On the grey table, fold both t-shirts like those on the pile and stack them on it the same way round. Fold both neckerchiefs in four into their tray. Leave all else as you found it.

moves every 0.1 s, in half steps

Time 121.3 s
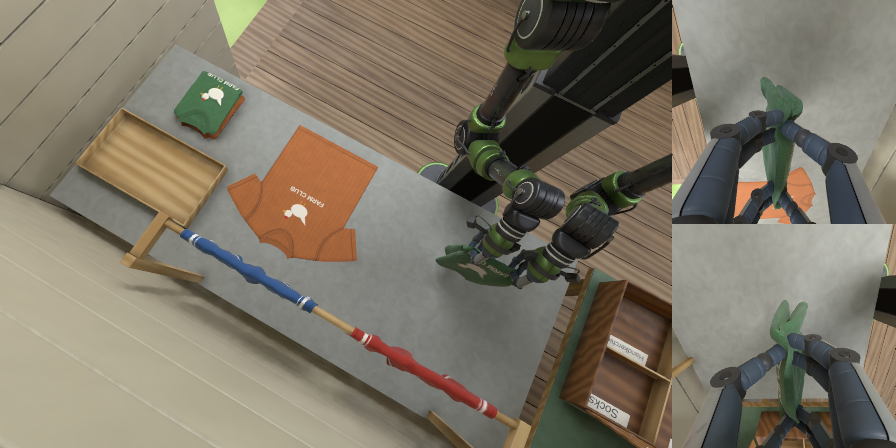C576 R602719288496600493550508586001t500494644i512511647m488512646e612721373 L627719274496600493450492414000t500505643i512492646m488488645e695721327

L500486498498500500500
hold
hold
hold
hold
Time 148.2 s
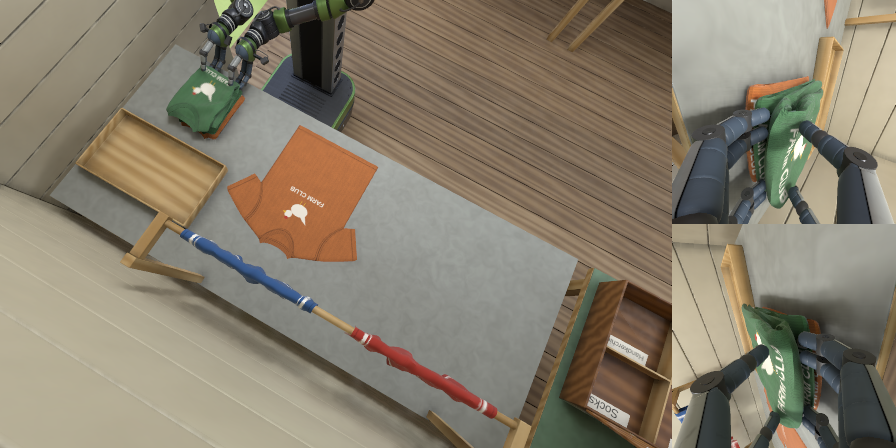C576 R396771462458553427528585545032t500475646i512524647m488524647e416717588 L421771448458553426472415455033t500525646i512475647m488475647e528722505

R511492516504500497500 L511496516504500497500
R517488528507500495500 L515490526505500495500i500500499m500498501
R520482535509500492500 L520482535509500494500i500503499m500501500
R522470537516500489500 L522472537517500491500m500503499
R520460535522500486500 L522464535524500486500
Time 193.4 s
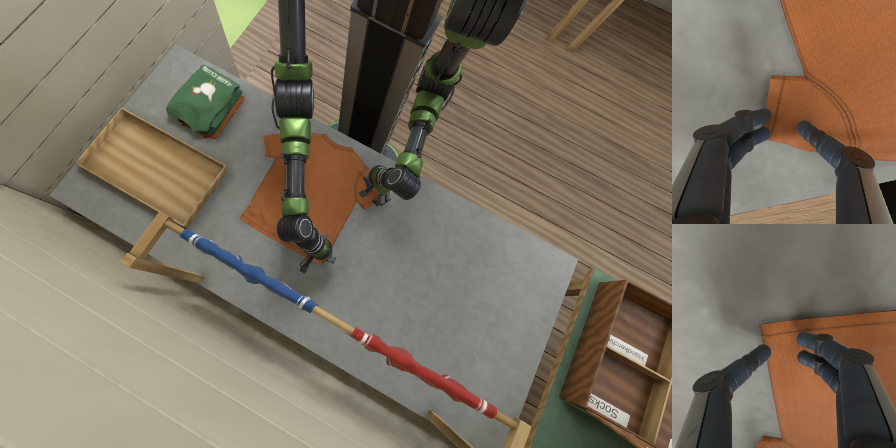C576 R498779295500600501412500547028t500477646i512522647m488522647e481700386 L545779347498600495443503582028t500523646i512478646m488478646e585718418

R499522504 L501522504511500496500
hold
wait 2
R500498502
hold
hold
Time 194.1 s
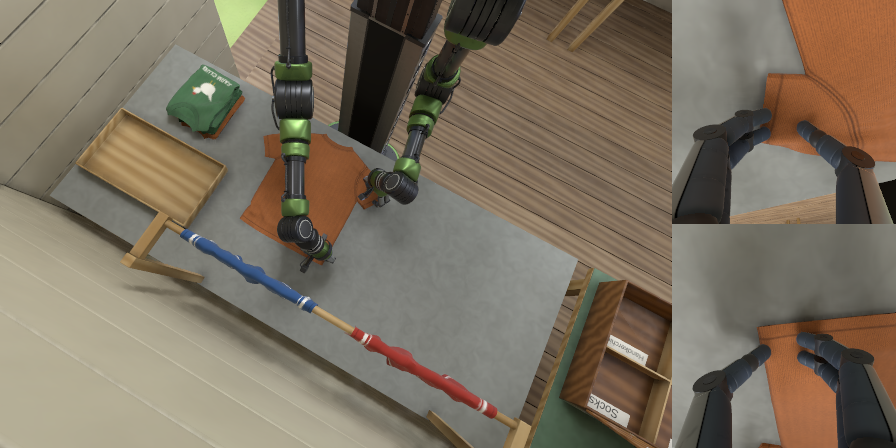C576 R498781295500600500412500547028t500477646i512522647m488522647e481699386 L545781348500600499443501582028t500523646i512478646m488478646e584719415

hold
R500498502
R502498502
hold
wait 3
R498502502 L498502502
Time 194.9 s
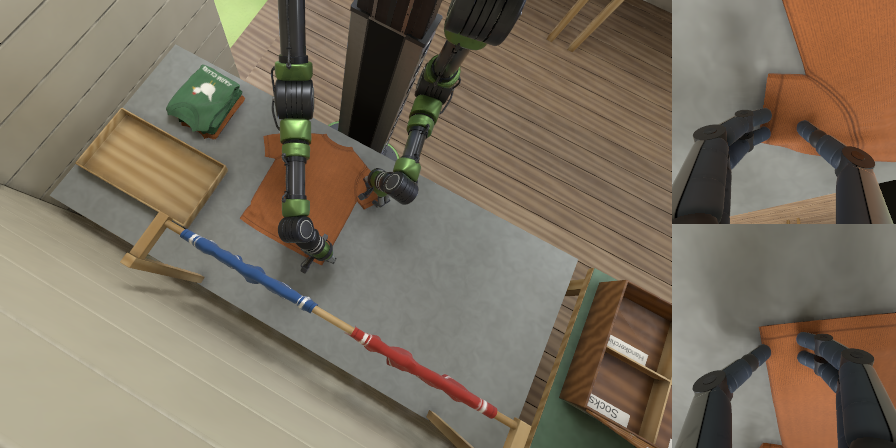C576 R498781295500600500412500547028t500477646i512522647m488522647e481699385 L545781348500600499443501582028t500523646i512478646m488478646e584719415

R498508502 L498508502
R498512502
R499512504 L500504502
R500510502
R501508504
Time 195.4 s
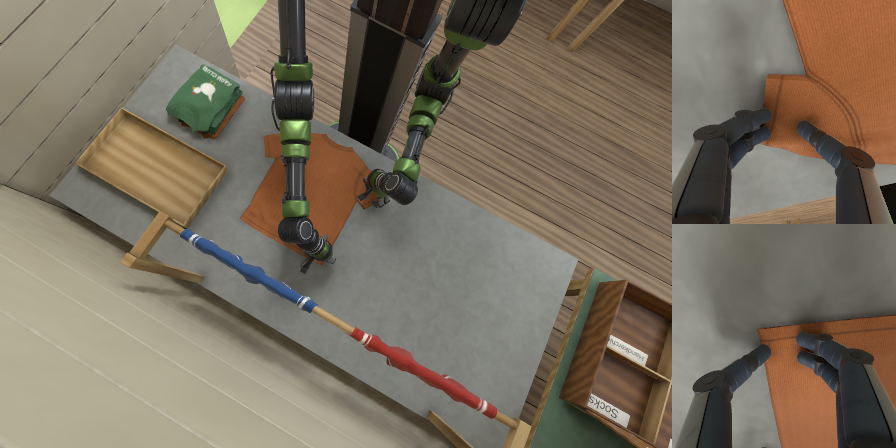C576 R498783295500600501412500547028t500477646i512522647m488522647e481698384 L545782348500600499443501582028t500523646i512478646m488478646e584719415

R501508504 L500500502
L500502500
R501506504
L500502500
Rm500501500
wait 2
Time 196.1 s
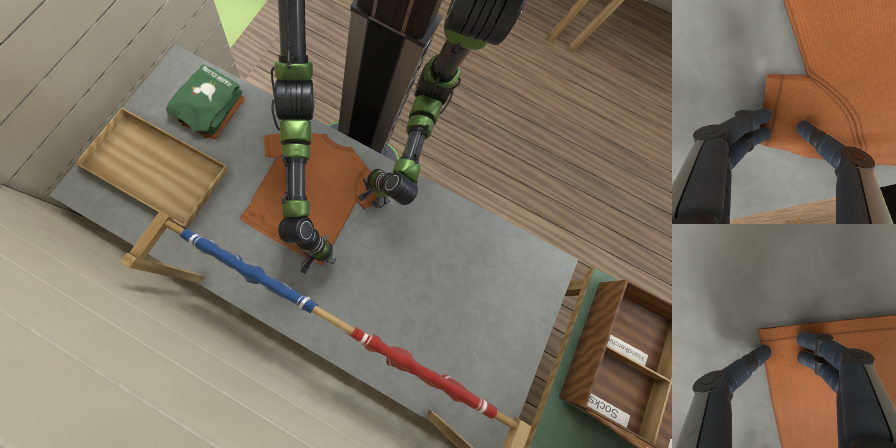C576 R498783295500600500412499547028t500477645i512522647m488522646e481698384 L545783348500600499443501582028t500523646i512478646m488478646e583719415

R499504504t500505500i500495500m500496500 L498500502t500494500i500504500m500504500
R495504505 L497502505
R493504507t500505500i500495500m500496500 L493502509i500504500m500504500
R491504510t500505500i500495500m500496500 L494502511t500494499i500504500m500504500
R490504510t500505500i500496500m500496500 L492502512i500504500m500504500
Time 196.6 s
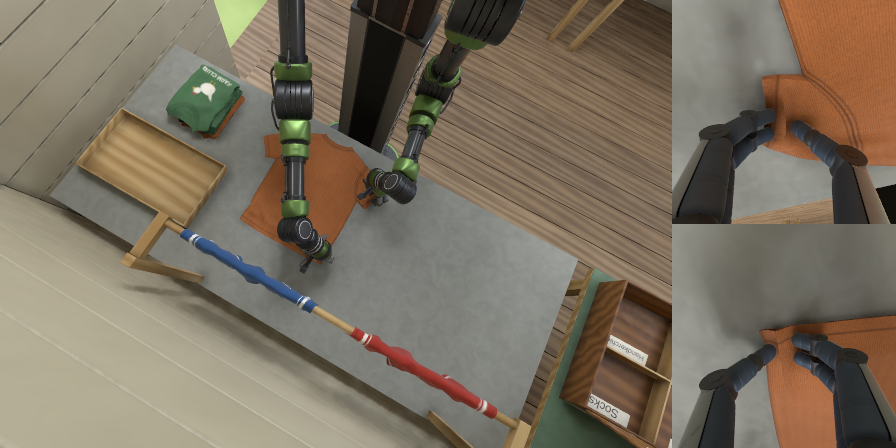C576 R497783295500600500412500547016t500484645i512516646m488517646e481698385 L544783348500600499443501582015t500515645i512483646m488483646e584719416

R490504510t500505500i500496500m500496500 L494502511t500495500i500504500m500504500
R490504510t500505500i500496500m500496500 L492502512t500496500i500504500m500504500
R490504510t500505500i500496501m500497501 L494504511t500496500i500504500
R490504510t500504500i500497501m500497501 L494504511t500495500i500504500m500503501
Rt500505500i500496501m500497501 Li500505500m500503501
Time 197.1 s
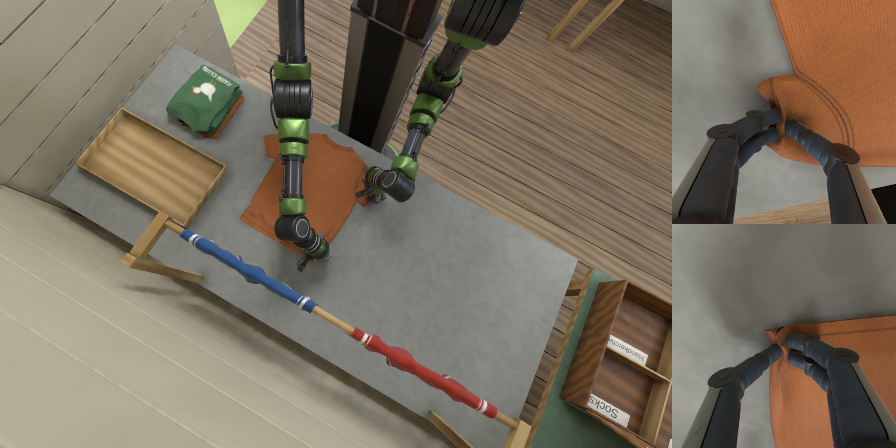C576 R495783296500600500412500547003t500490645i512509646m488510646e480699386 L543783350500600498443501582004t500509645i512489646m488488646e585719416

R495506507t500505500i500496500m500496500 Lt500496500i500505500m500503501
Rt500505500i500496500m500496500 Lt500495500i500505500m500504500
Rt500501500i500495500m500495500 Lt500495500i500505500m500505500
Rt500500499m500495500 Lt500494500i500506500m500500501
Ri500498499m500494499 Lt500498499i500507499m500499500
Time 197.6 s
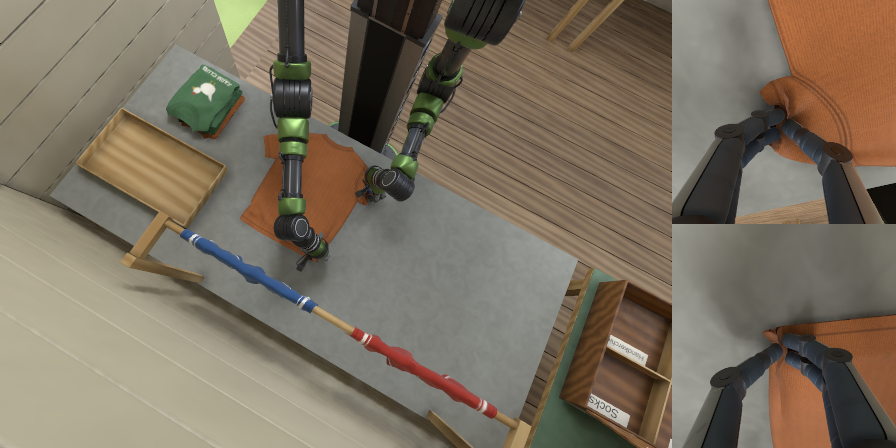C576 R495783296500600500412500547000t500490646i512506647m488507647e480700386 L543783350500600498443501582000t500506647i512492648m488489647e585719416

R499506504m500493499 L500504502i500508499
Ri500499499m500499499 Lt500488494i500510495m500509497
Rt500511495i500492497m500493496 Lt500478488i500516491m500516494
Rt500520490i500485493m500486493 Lt500472483i500521488m500521491
Rt500526485i500480490m500480490 Lm500518491
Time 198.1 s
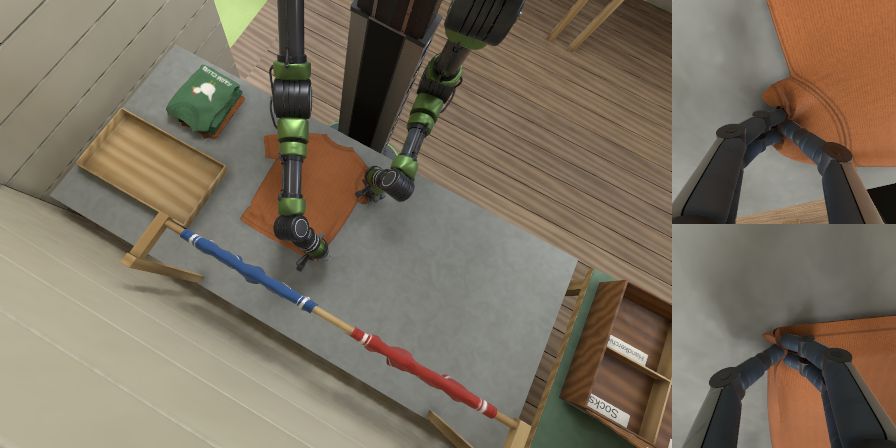C576 R495783296500600500412500547000t500492645i512504646m488505646e480700386 L543783350499600498443501582000t500504645i512494647m488492646e585719416

hold
hold
R501502504500500498500 L499496504498498498500
R499498504497500496500 L495488507498496498500
R497494507497500494500 L490478510495492497500
R493488507497500494500 L484468511493490495500
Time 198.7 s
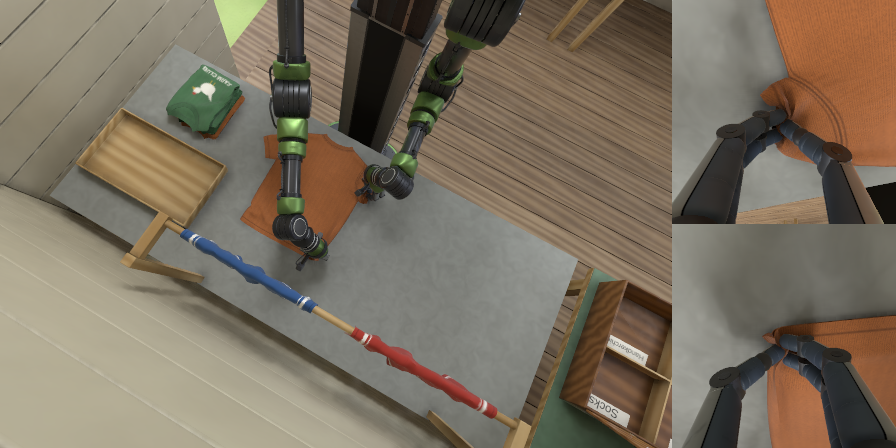C576 R495783296501600500412501547000t500492645i512504646m488505646e479700387 L542782351500600498442502581000t500504645i512494647m488492646e586719417

R491484510495500493500 L480460514491486493500
R490480510494500491500 L476456516490484491500
R490480510494500491500 L473456519490482491500
R487482508494500489500 L469458520490482491500
R487482508494500489500 L465462520490480491500
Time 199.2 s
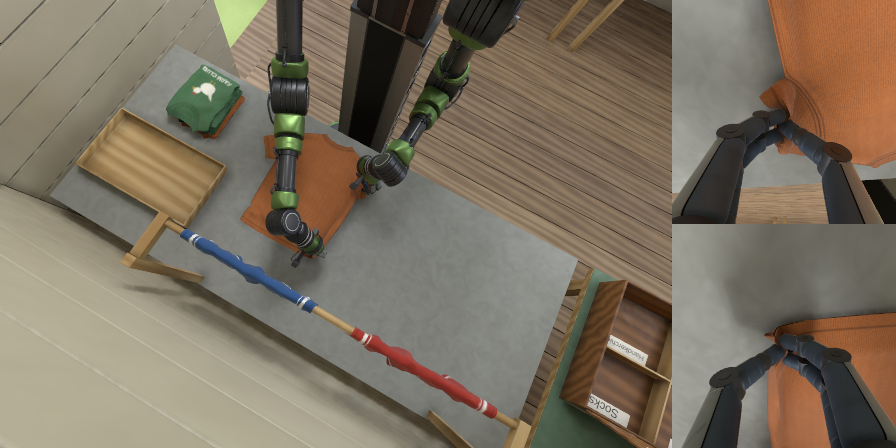C576 R493780298507600496412508547000t500492645i512504646m488504646e478704392 L537773354507599491433511574000t500504645i512494647m488492646e592717418

R485484509494500487500 L463464521492476491500
R484484511494500487500 L461464523492474491500
R482484511492502487500 L458466525492472491500
R480484514492500487500 L456468526492472491500
R480488514492500487500 L452472528492472491500
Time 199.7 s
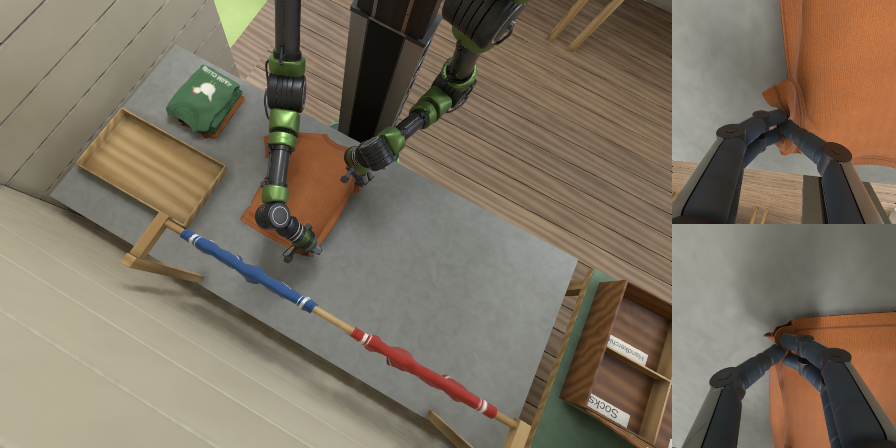C576 R490777299516598491413518547000t500492644i512504646m488504646e475707396 L530767357516598488423520560000t500504645i512494647m488492646e597718414

R480488514492500487500 L452476528492472491500
R480492514493500485500 L452482528492472491500
R480496514491500483500 L452490526492472489500
R480498512491500481500 L452498526494472487500
R480502514488500480500 L452506526493474485500
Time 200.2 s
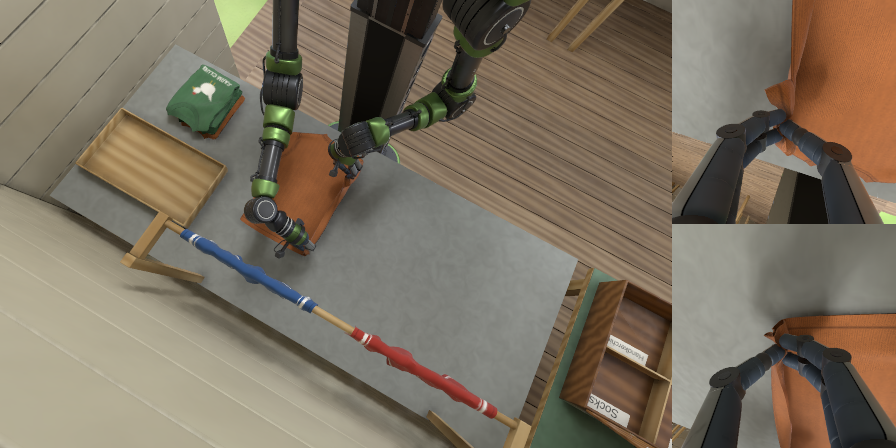C576 R486776301526596486416529545000t500492644i512504646m488504646e472709400 L521764362525596487415528544000t500504645i512494647m488492646e596719405

R480504514488500478500 L450512529493474485500
R480506514488500478500 L450518529493472483500
R480508512488500478500 L450522529493472483500
R482508511488500478500 L454526526493472483500
R482508511488500476500 L456528526495472483500
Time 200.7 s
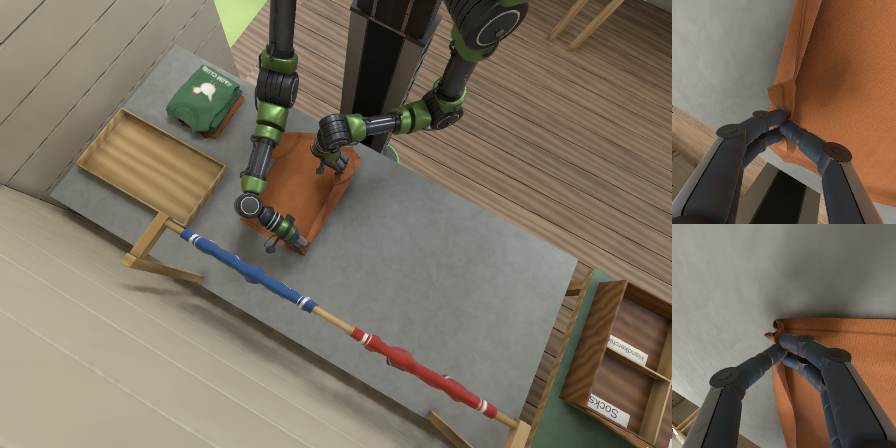C576 R483777303540589479421545542000t500492644i512504646m488504646e468710402 L512768367538592489412540527000t500504645i512494647m488492646e588721397

R482508511488500478500 L457528524495474483500
R482510511488500480500 L459530523495476485500
R484512511488500480500t500523487 L461532521498480486500
R484514511489500482500 L465536520498480488500
R486514511489500482500 L469538518498482488500
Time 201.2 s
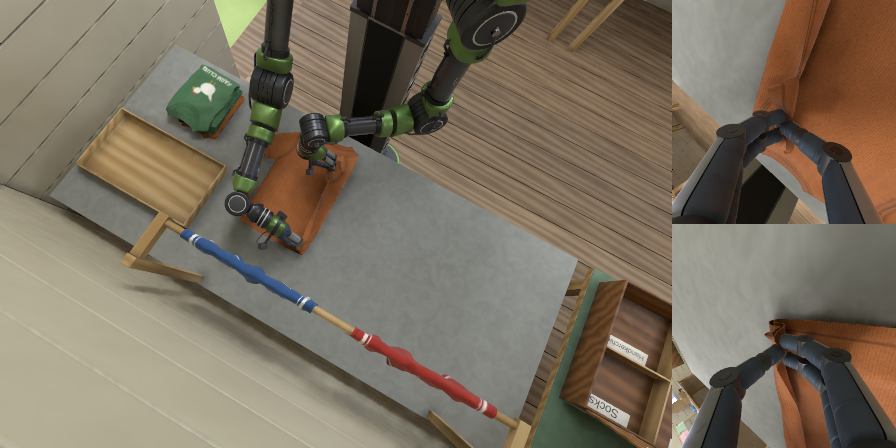C576 R479779305552581473428559538000t500492644i512504646m488504646e464709401 L505774371549587493414550512000t500504645i512494647m488493645e577722393

R488514510491500483500 L472536515498484490500
R489510508492502487500 L478532512499486492500
R491508508494502489500 L483524509499488494500
L491516508
hold
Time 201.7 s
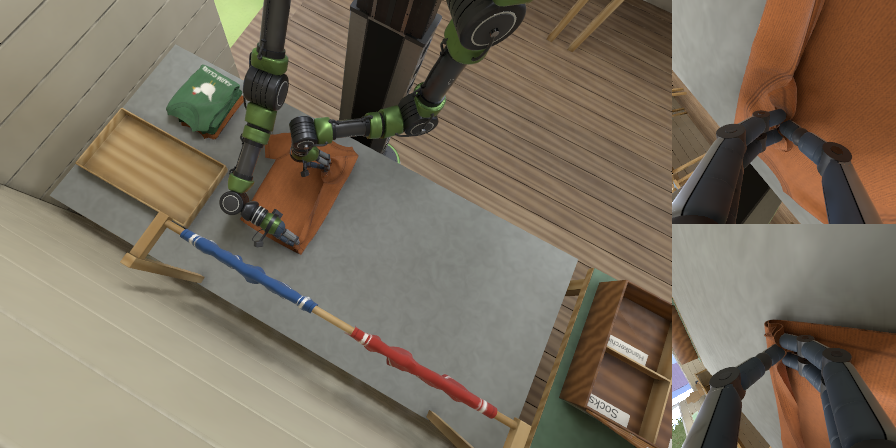C576 R477782306558575469434566536000t500492644i512504646m488504646e461707399 L501780373554584497416554505000t500504645i512494647m488493645e570722391

hold
R502498502
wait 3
R500498502 L495500505500504500500
R500496500 L487500508500506498500
L480500512500508498500
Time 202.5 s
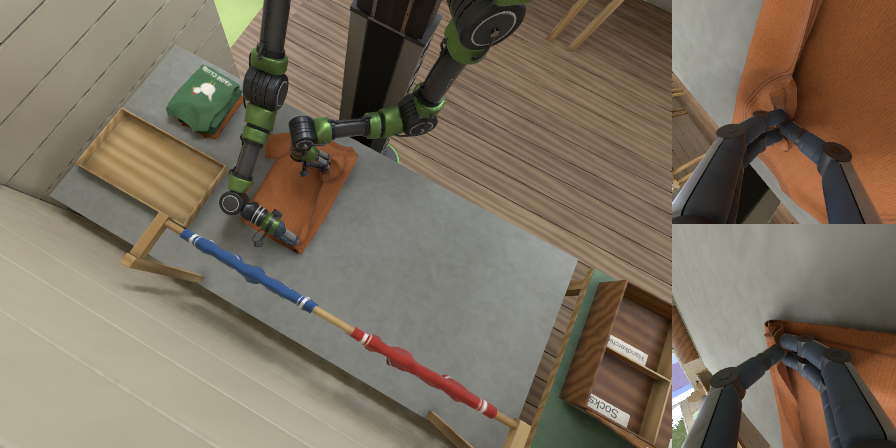C576 R478781306558575469434566536000t500492644i512504646m488504646e461706399 L500780373554584496416554506000t500504645i512494647m488493645e569722391

R498494500 L480500512500508498500
L485500509
L491498506500504500500
hold
hold
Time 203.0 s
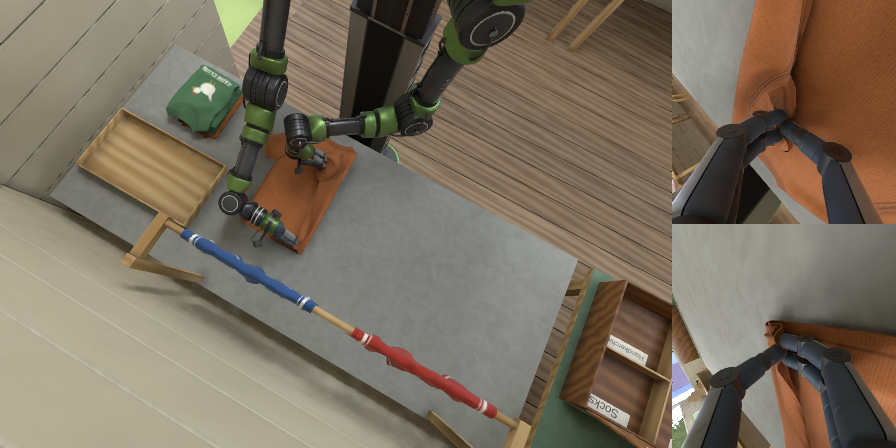C576 R477781306558575469434566536000t500492644i512504646m488504646e461706399 L497780375555584494417555509000t500504645i512494647m488493645e566722391

L502500502
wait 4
L502500502
hold
hold
R502496502t500520489i500485492m500485492 L502496502t500479487i500518490m500515493
R500494502t500508495i500497497m500496496 L502494502t500494494i500506495m500504497
R501492504t500493500i500510500m500510500 L500492502t500512499i500491498m500491500
R501492504t500487501i500515501m500514501 L500492502t500516500i500486499m500486501
